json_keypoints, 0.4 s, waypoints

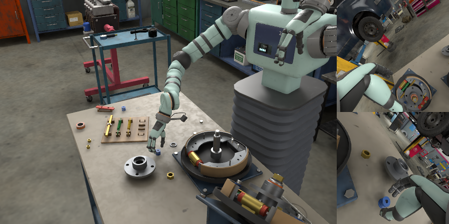R 559 -166 32, 0 0 -100, 99 15 0, 36, tips 13 15 105, 20 64 105, 6 63 105. L 444 280 528, 0 0 -100, -100 0 0, 81, tips 13 10 103, 18 -89 104, 3 -90 105. Base. Camera 1151 668 814, -53 -68 -51, -77 63 -3
{"right": {"points": [558.9, -166.3, 151.6, 531.0, -170.3, 31.6, 586.6, -161.8, 31.6], "thumb": [12.7, 14.7, 104.6], "index": [20.0, 63.5, 105.1], "middle": [5.6, 63.4, 105.0]}, "left": {"points": [444.5, 279.5, 647.6, 394.0, 280.1, 527.6, 494.6, 280.0, 527.5], "thumb": [12.7, 10.3, 103.3], "index": [17.8, -89.0, 104.3], "middle": [3.5, -89.5, 105.2]}, "base": [0.0, 0.0, 0.000]}

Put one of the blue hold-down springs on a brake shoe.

{"right": {"points": [558.5, -166.3, 137.6, 530.8, -170.4, 17.5, 586.8, -161.6, 17.7], "thumb": [12.5, 14.7, 104.8], "index": [20.0, 63.5, 105.8], "middle": [5.6, 63.7, 104.6]}, "left": {"points": [444.6, 280.3, 647.5, 394.2, 280.3, 527.6, 494.8, 280.4, 527.5]}, "base": [0.0, 0.4, 0.000]}
